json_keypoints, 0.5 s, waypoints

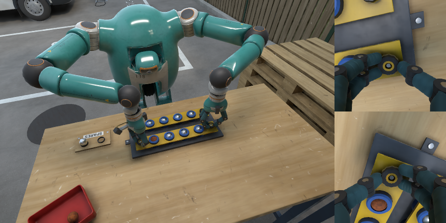R 463 -104 902, 0 0 -100, -91 -41 0, 20, tips 0 -18 144, 12 19 146, -12 18 146. L 461 207 904, 0 0 -100, 25 97 0, 20, tips 0 18 144, 12 -19 146, -12 -18 146. Base. Camera 924 -73 1493, -70 14 -70, 24 97 -5
{"right": {"points": [463.3, -103.4, 1022.2, 481.5, -95.5, 902.2, 445.4, -111.9, 902.2], "thumb": [0.0, -18.5, 144.4], "index": [11.5, 18.8, 145.9], "middle": [-11.5, 17.6, 145.6]}, "left": {"points": [461.1, 207.1, 1024.4, 466.1, 226.2, 904.3, 456.2, 187.5, 904.4], "thumb": [0.0, 18.2, 144.5], "index": [11.5, -19.2, 146.2], "middle": [-11.5, -18.4, 146.3]}, "base": [0.0, 0.0, 0.000]}

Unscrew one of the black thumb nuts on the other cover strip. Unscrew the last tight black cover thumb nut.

{"right": {"points": [461.5, -102.8, 1022.7, 475.1, -84.3, 902.6, 448.5, -122.9, 902.8], "thumb": [0.0, -22.2, 144.9], "index": [11.5, 22.5, 146.2], "middle": [-11.5, 21.1, 145.8]}, "left": {"points": [459.5, 207.9, 1024.9, 453.0, 230.6, 904.8, 466.7, 184.7, 905.0], "thumb": [0.0, 22.2, 145.0], "index": [11.5, -23.2, 146.4], "middle": [-11.5, -22.5, 146.7]}, "base": [0.1, 0.0, 0.000]}
